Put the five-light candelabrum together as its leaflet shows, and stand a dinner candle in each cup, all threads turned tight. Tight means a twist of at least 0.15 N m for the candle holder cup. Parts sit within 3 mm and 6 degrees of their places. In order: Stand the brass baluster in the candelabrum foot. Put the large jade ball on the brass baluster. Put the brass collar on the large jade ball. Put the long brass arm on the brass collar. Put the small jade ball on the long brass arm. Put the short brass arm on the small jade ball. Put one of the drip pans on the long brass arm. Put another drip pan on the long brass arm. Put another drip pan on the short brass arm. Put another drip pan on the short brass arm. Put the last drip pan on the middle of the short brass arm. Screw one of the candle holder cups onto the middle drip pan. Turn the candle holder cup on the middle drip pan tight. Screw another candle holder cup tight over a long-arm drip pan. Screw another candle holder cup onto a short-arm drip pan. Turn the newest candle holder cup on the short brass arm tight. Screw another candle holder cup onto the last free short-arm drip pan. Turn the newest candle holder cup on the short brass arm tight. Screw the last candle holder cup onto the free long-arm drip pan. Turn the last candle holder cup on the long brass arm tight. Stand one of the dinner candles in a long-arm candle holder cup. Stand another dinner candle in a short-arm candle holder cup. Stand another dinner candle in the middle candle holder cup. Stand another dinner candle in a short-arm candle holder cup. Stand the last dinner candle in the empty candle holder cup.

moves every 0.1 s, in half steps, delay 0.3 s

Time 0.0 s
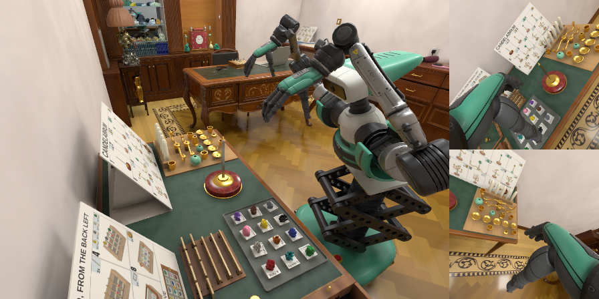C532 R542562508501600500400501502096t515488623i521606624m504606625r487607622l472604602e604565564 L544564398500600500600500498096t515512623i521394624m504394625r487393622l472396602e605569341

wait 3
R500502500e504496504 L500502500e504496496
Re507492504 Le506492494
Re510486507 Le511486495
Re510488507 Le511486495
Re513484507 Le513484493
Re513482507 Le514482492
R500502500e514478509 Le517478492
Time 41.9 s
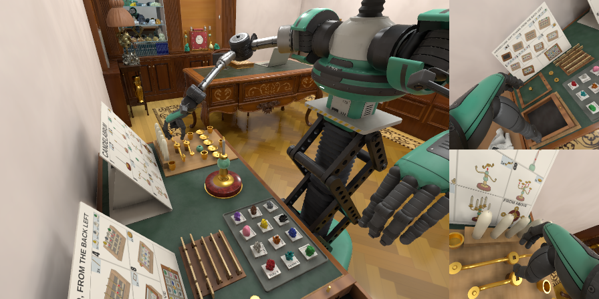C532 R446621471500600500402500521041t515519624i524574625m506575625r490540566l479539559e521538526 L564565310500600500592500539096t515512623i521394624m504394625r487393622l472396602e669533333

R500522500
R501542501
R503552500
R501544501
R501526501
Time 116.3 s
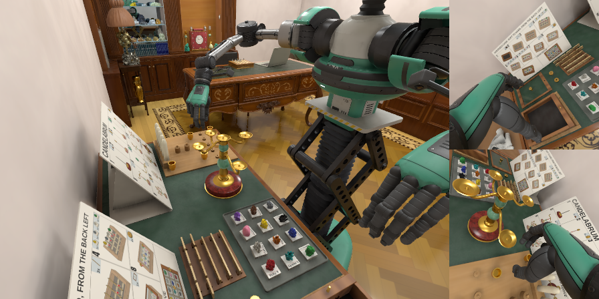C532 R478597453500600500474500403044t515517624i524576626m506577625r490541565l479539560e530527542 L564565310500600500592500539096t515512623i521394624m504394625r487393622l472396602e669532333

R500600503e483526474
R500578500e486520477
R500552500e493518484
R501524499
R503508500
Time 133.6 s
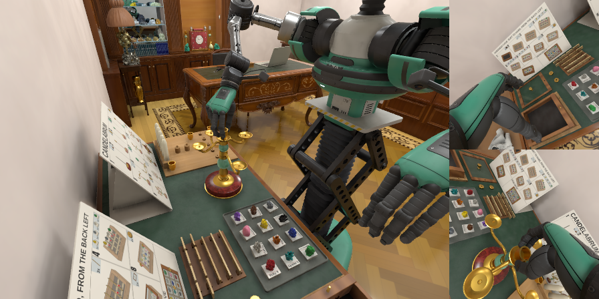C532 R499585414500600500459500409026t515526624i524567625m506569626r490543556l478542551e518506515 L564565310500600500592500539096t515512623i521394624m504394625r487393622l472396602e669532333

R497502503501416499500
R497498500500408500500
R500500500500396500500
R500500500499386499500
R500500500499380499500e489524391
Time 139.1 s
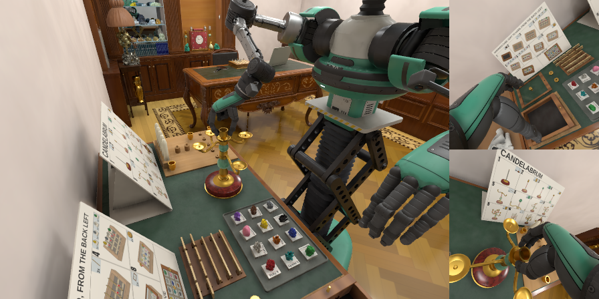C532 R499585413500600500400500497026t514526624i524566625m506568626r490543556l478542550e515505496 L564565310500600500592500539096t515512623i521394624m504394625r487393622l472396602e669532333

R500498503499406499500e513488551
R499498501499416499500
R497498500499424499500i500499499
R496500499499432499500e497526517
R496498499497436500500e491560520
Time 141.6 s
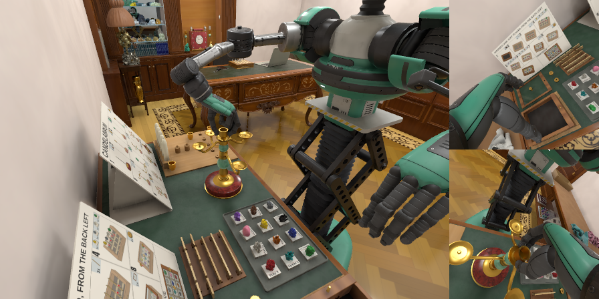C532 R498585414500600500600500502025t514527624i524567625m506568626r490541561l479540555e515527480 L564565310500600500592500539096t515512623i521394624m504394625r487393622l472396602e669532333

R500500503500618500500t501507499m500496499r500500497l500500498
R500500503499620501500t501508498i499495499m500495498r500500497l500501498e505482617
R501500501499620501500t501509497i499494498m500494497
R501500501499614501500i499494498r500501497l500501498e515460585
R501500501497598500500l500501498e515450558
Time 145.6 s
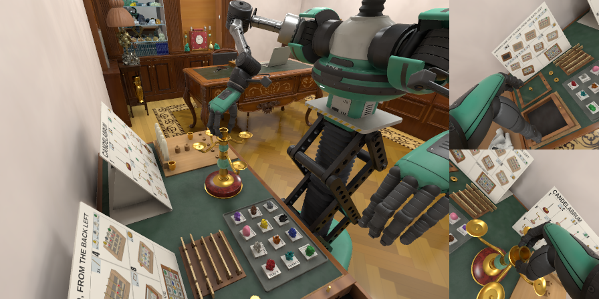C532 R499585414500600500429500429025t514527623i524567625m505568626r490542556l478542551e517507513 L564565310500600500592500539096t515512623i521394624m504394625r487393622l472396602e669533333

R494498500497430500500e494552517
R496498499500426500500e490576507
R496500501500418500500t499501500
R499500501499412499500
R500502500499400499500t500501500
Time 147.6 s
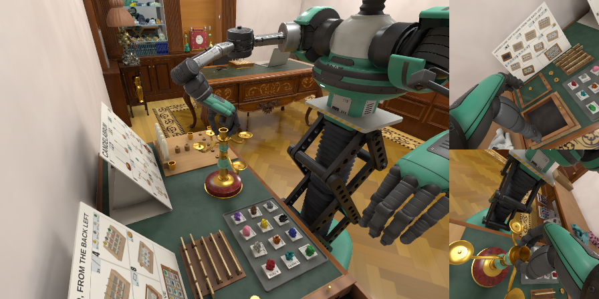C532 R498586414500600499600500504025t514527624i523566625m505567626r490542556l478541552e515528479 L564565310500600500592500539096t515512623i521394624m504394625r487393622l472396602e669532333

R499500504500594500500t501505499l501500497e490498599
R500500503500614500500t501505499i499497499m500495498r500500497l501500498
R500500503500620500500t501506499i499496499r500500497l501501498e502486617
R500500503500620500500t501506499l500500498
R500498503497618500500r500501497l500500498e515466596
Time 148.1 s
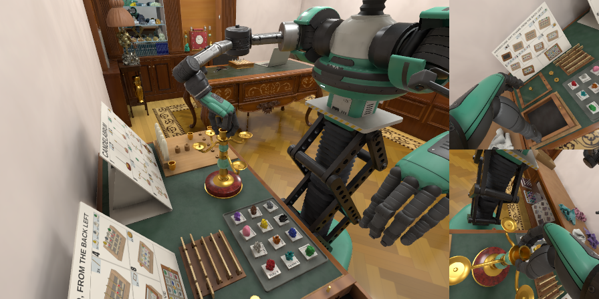C532 R498586414500600500590500457023t515529624i524567625m507567625r490541562l479540556e513526496 L564565310500600500592500539096t515512623i521394624m504394625r487393622l472396602e669532333

R501498501497606500500r500501497l500500498e516450568
R501500501499590501500l500501498
R501500501500580500500r500501498l500501498e511438517 Le500498500
R501500501500574500500
R501500501500570500500e507442487
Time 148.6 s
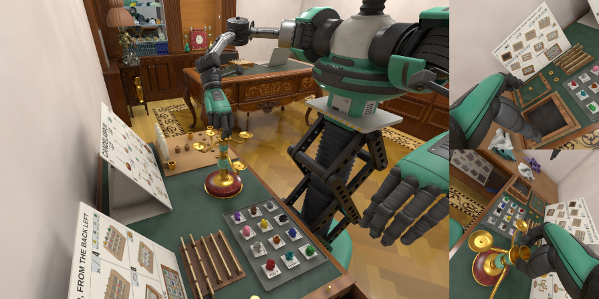C532 R498585414500600500515500401023t515529624i523567625m507567625r490541558l479540553e516517516 L564565310500600500592500539096t515512623i521394624m504394625r487393622l472396602e669532333

R501500501500568500500
R501500501500574500500
R500500500500586500500
R500500500500596503500e490498452
R501500499501606501500
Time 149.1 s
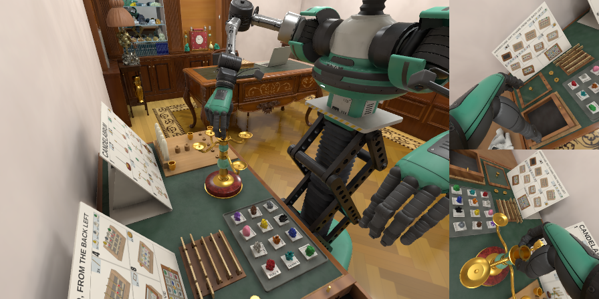C532 R499585414501600500454500411022t515529624i524567625m507567625r490542556l478541551e518506514 L564565310500600500592500539096t515512623i521394624m504394625r487393622l472396602e669532333

R500500497501614501500e489498405
R499500499500618500500
R499498499501620501500e499510392
R499500499501620501500
R499500499501620501500e509528403
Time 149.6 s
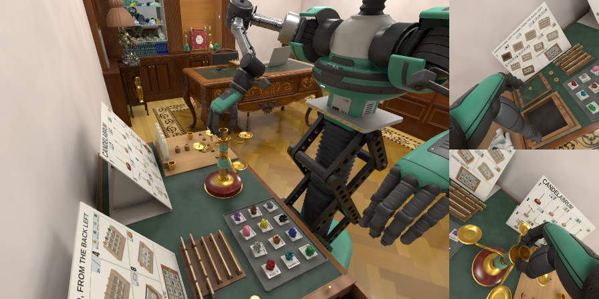C532 R499586414501600499402501480023t515528624i524566625m507566625r490542556l478541551e515506496 L564565310500600500592500539096t515512623i521394624m504394625r487393622l472396602e669532333

R499500499500620500500t504509498i500498499r500501499l500501500
R499498499501614499500e514536425
R500498497501578499500t504510498i500497499m499496499
hold
R500500500
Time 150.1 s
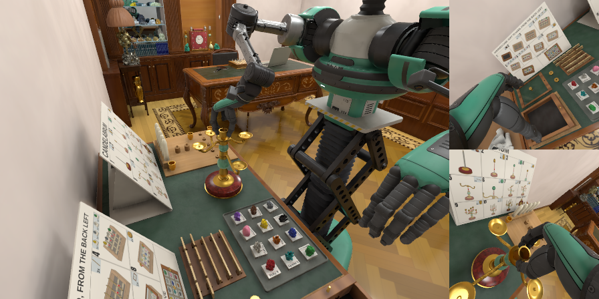C532 R499586414500600499434501575023t513528624i524566625m507566625r490543556l478542551e517514474 L564565310500600500592500539096t515512623i521394624m504394625r487393622l472396602e669532333

R501500501500500500500t503508498m500493498
hold
Rt502506499i499497500m500495499
R500500500500490500500t500503500i500499500m500498500
R501498501499474499500t500499500i500501500m500501500
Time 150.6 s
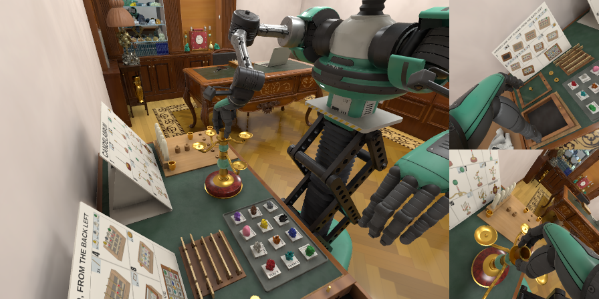C532 R499586413500600499453501588023t515529624i524566625m506567625r490543556l478542551e518515471 L564565310500600500592500539096t515512623i521394624m504394625r487393622l472396602e669532333

R501500501499440499500t500499500m500501500
R500500503500406500500i500501500m500501500e489468555
R500500503499386501500
R501498501499382499500e491464589
R503500503499382499500i500499500
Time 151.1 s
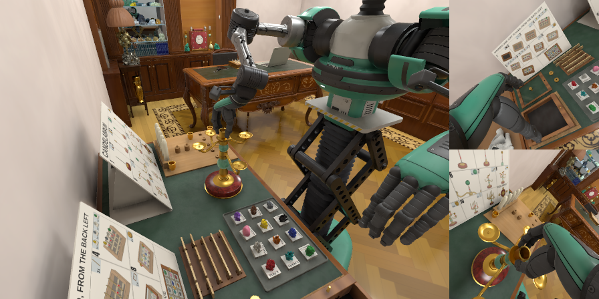C532 R499586413501600499430501571026t515527624i524567625m506568626r490543556l478542551e516512478 L564565310500600500592500539096t515512623i521394624m504394625r487393622l472396602e669532333

R500498503500382500500e500484603
R499498501497382500500
R500498500497384500500e511494598
R500500503497394500500
R500500503499406499500e513488548
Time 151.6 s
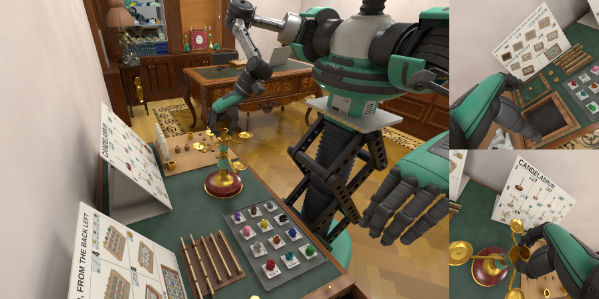C532 R499586414501600500403501476026t515527624i524567625m506568626r490543556l478542551e515506502 L564565310500600500592500539096t515512623i521394624m504394625r487393622l472396602e669532333

R499500501499414499500
R497498500499424499500i500499499m499500499
R494498500500432500500
R496498499499436501500e493548513
R496498499499430501500e490586515
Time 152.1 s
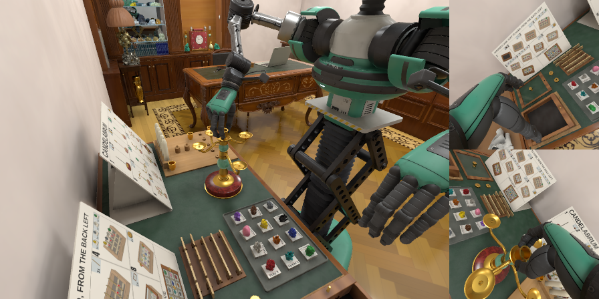C532 R499586414500600500456500410026t515527624i524567625m506569626r490543556l478542551e518504514 L564565310500600500592500539096t515512623i521394624m504394625r487393622l472396602e669532333

R496500501500420500500e490594507
R497500503499412499500m501500500
R499502501499400499500t499501499
R499500499500390500500i500499500
R499500499500382500500
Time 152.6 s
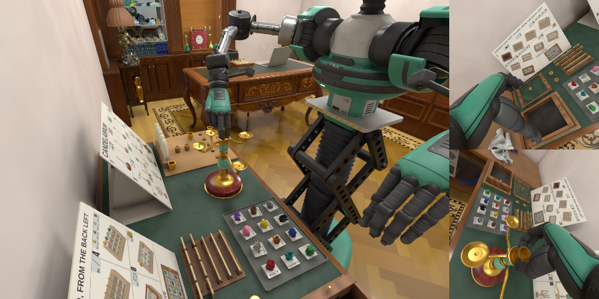C532 R498585414499600500516500401027t515526625i524567624m505569625r490543556l478542551e516521514 L564565310500600500592500539096t515512623i521394624m504394625r487393622l472396602e669532333

R499500499500380500500e494512384
R499500501500380500500i499499500
R499500501501384501500
R500498500501418501500i499498500
R500500500501462501500
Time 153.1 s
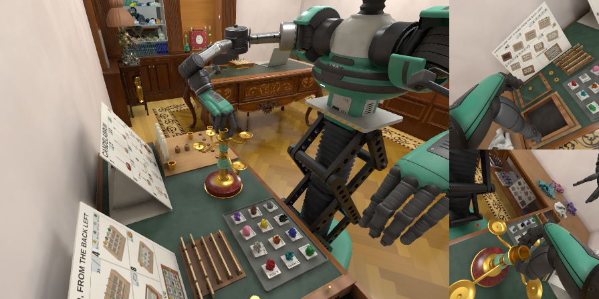C532 R498586414500600498591499458026t514527624i525567625m506569625r490543556l478542551e513528490 L564565310500600500592500539096t515512623i521394624m504394625r487393622l472396602e669532333

Re502490487
hold
Ri500498500
Rt501500501i500500501m500499501r500498507l501497507
R500500500501510501500m500500501r500497510l501497509
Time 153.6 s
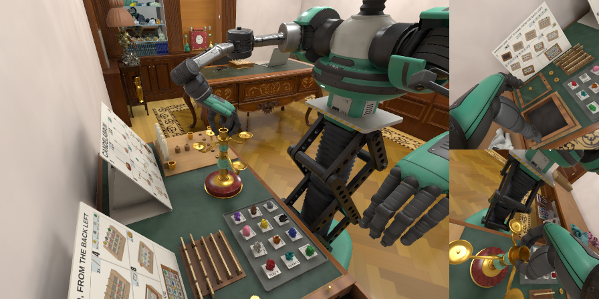C532 R498586414500600498600500504026t514526624i524567625m506569625r490543556l478542551e515527479 L564565310500600500592500539096t515512623i521394624m504394625r487393622l472396602e669532333

R499500501503524500500t501504499i500498499m500498499r500498507l501498506
R499500504500558500500t501503499i500498499r500500501l501500500
R499500504500594500500m500499499r500501498e488500597
R499498504500618500500r500500497l500500497
R500498503500624500500t500502500m500498500r500500497e502486623
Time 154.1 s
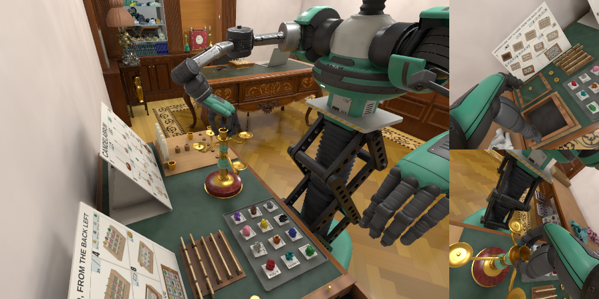C532 R498586414500600500600500493025t515528624i524567625m506568625r490540564l479539559e514528484 L564565310500600500592500539096t515512623i521394624m504394625r487393622l472396602e669532333

R501498501499624501500t500503499i499497499m500497499l500500498
R500498500499622501500t500504499r500501498l500501498e515462596
R500498500497608500500t501505499i499496499m500496499r500501498l501501498e517444570
R500498500497590500500r499501497l501501498
R501498501499578501500l500501498
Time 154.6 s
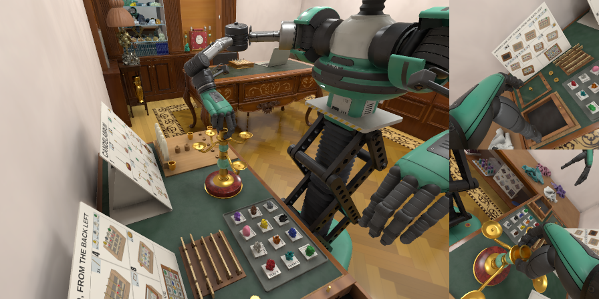C532 R498586415500600501547501412024t515529623i524567625m507569625r490540560l479539555e515523512 L564565310500600500592500539096t515512623i521394624m504394625r487393622l472396602e669532333

R503500500499574501500
R503500500500572500500t502504499i499497499m499498499r500501499l500501498e501492507
R501500499500572500500t502502499e499530504 Le500508500
R500498500500576500500l501500500e494556500
R497496500501594501500l500500501e489558474
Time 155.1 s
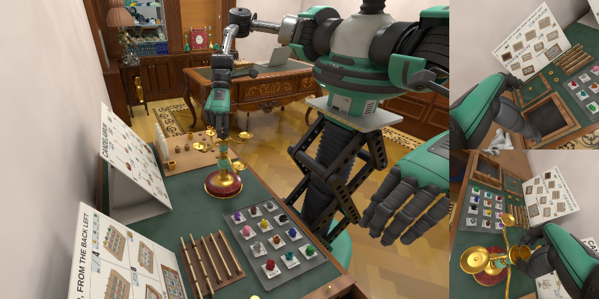C532 R499586414500600499474499403023t514529624i524567625m507568625r490541557l478541552e517512518 L564565310500600500592500539096t515512623i521394624m504394625r487393622l472396602e669532333

R497498500501608501500r500500501
R499498499499580501500t500504500
R500496497499536501500r500501500
Rt501506499r500501499l500500499
Rt501508498i500496500m501498500
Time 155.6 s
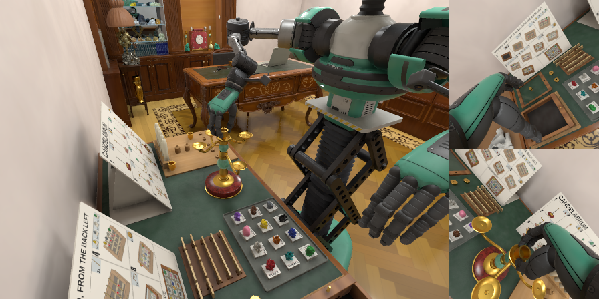C532 R499586414501600500414501449024t515528623i524567625m506568624r490542557l478542552e515523511 L564565310500600500592500539096t515512623i521394624m504394625r487393622l472396602e669533333

Rt502511497i499494499m500496499
R499500499500510500500t503523492i498487497m500489497r500499501l501500501
R500500497500524500500t505537483i497480493m499482493
R500500497501554501500t505541480i497479492m499482492r499500500l501500500
R500500497501582501500i497479492m500482492e491504425
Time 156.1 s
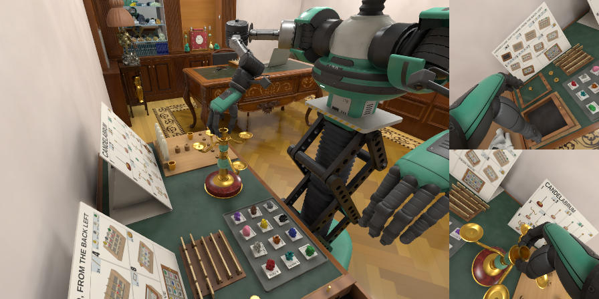C532 R499586414501600499410500455022t515529624i524566625m506567625r490543557l478542551e514523510 L564565310500600500592500539096t515512623i521394624m504394625r487393622l472396602e669533333

R499500499500598500500t508537482i497481493m500483493r500501498l500500499
R499500499500602500500t509534485i498483494m500484494
R500500500501602499500t510530487i498486495m499486494e506500408
R499500501503602500500t511526490i498488496m500487495e512464405
R499500501503602500500t511522492i497490497m500489496e517446411
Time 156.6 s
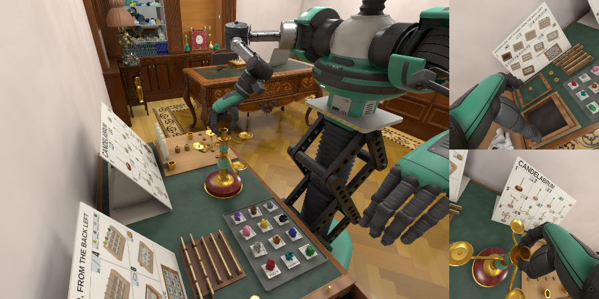C532 R499586413501600499401501514019t510531623i523564625m506566625r490543556l478542551e513526492 L564565310500600500592500539096t515512623i521394624m504394625r487393622l472396602e669533333

R499500501501598501500t511520493i498491497m500490496e521452421
R501498501500568500500t512519494i498492498m499491497
R501498501t512518495
Rt513520494i497491498m499488496
Rt512521493i497490497
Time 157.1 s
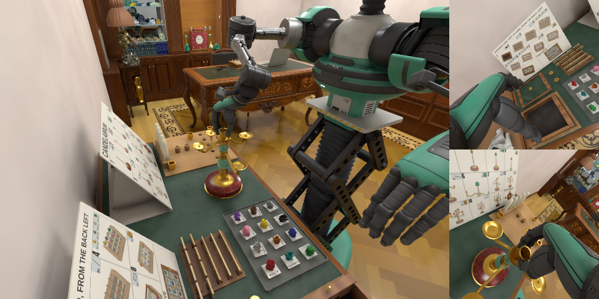C532 R499586413500600499447500585020t510531623i525564625m507567625r490543556l478541551e517518473 L564565310500600500592500539096t515512623i521394624m504394625r487393622l472396602e669533333

Rt510517495i498492498m500491497
Rt504507498i499497499m500497499
R501498501t499500500i500501500m500501500
R501496501t500499500i500501500m500501500
R501496501500502500500t500498500i500502500m500502500
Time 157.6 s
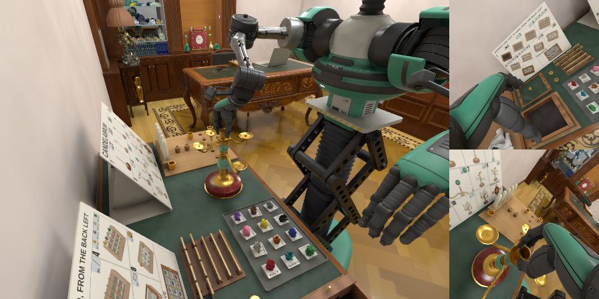C532 R499586413500600499451501587020t512530624i525564625m506567625r490543556l478541551e517518472 L564565310500600500592500539096t515512623i521394624m504394625r487393622l472396602e669533333

R501496501t501498500i500502500m500502500
R500496500t501495500i500505500m500505500r500499501l500500501
R500494500t502491500i499509499m500508499r500498504l500500503
R500492500t503492501i499507500m500505500r500499503l500499503e501488499
R500476503500496500500i499504500m500502500r500499506l501498505e503468503
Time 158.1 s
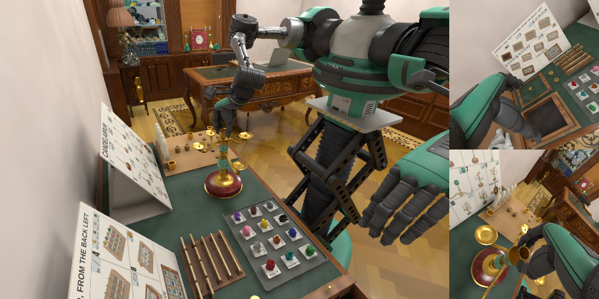C532 R499585413500600499452501588027t511527624i525568626m506570626r490543556l478541551e517518473 L564565310500600500592500539096t515512623i521394624m504394625r487393622l472396602e669533333

R498460507500488500500r500499505l500499503e501452510
R497466511500466500500t501500500r500500504l500500503e501444524 Le500500500
R498488513501442499500r500500502l500500502e501446538
R498496513500428500500r500500502e498454549
R501506516501424499500
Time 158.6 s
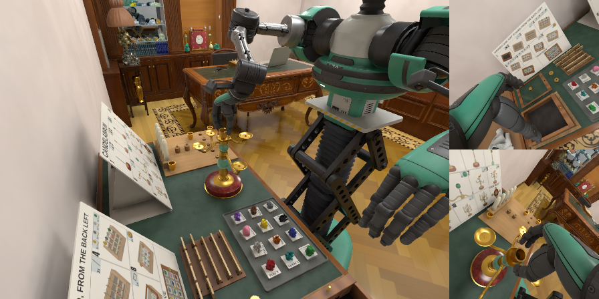C532 R499580414500600499447501585043t514518625i524575625m507576625r490541563l478540556e517510475 L564565310500600500592500539096t515512623i521394624m504394625r487393622l472396602e669533333

R498502513500424497500l501500501
R498504510500424497500
R498504510499424499500
R500506517500424500500l500499501
R499514540500424500500
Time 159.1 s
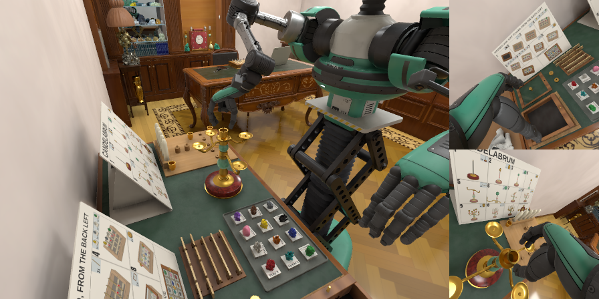C532 R499580417501600500407501536042t515518625i524575625m507576625r490541565l479540559e516503490 L564565310500600500592500539096t515512623i521394624m504394625r487393622l472396602e669533333

R500522564499424499500
R501532588499426499500
R505536601499428499500e550548658
R505538598500428497500e564560650
R504536588500426497500e573566630
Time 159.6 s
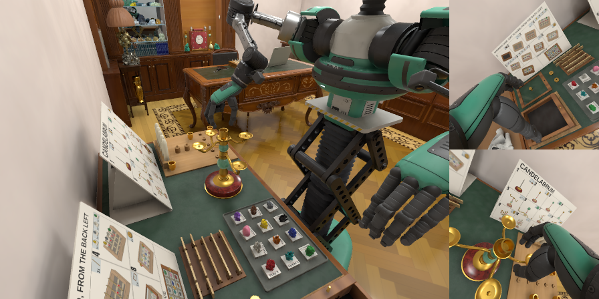C532 R498583427501600501405501470042t515518625i524575625m507576625r490541566l479539560e519506519 L564565310500600500592500539096t515512623i521394624m504394625r487393622l472396602e669533333

R501536576500428500500
R500534569500432500500
R499536565500434500500
R496538562499436499500
R495540561499436499500e526526522
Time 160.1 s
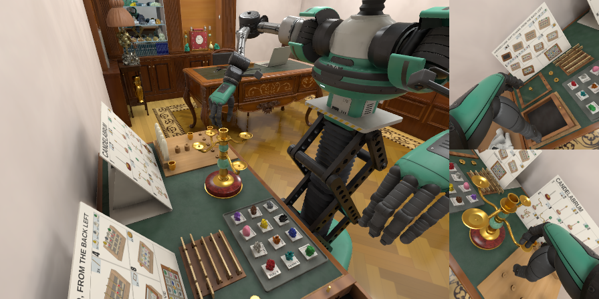C532 R499592449501600501441501419042t515518625i524575625m507576625r490541566l478539560e535519548 L564565310500600500592500539096t515512623i521394624m504394625r487393622l472396602e669533333

R496544562499434499500e513528510 Le497496500
R497550564499430499500e503528500
R496552565499426499500e485514487
R495558566499422499500e472512477
R492560561497426500500e468518470
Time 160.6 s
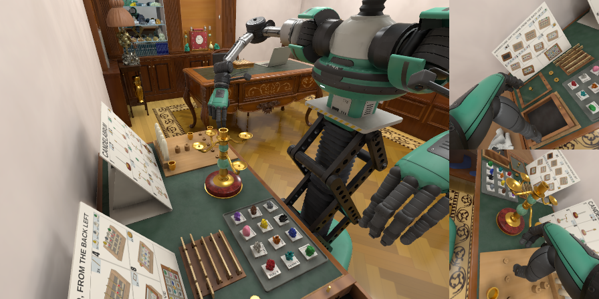C532 R498603466501600501492501400042t515518625i524575625m507576625r490541566l478539560e541525553 L564565310500600500592500539096t515512623i521394624m504394625r487393622l472396602e669532333

R493566554497432500500e462520464
R497564537500454500500e467518465
R500558520
R501534507
hold
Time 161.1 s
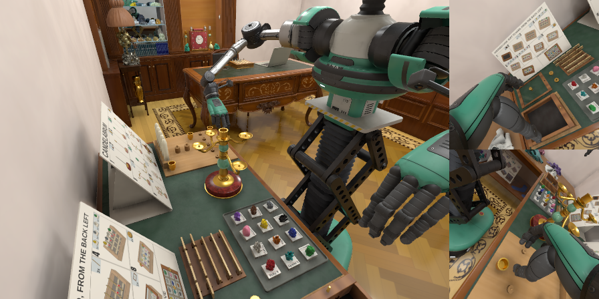C532 R497619481500600500551500414042t515518625i524575625m507576625r490541566l479539560e534529546 L564565310500600500592500539096t515512623i521394624m504394625r487393622l472396602e669533333

hold
hold
R500522500
R501542501
R504552501
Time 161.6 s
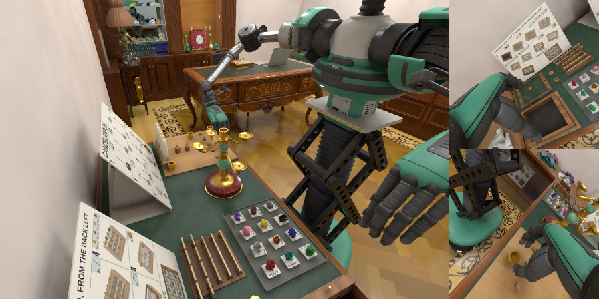C532 R497625483500600501555501416042t515518625i524575625m506576625r490541566l478539560e533531545 L564565310500600500592500539096t515512623i521394624m504394625r487393622l472396602e669533333

R501542501
R500526500
hold
hold
hold
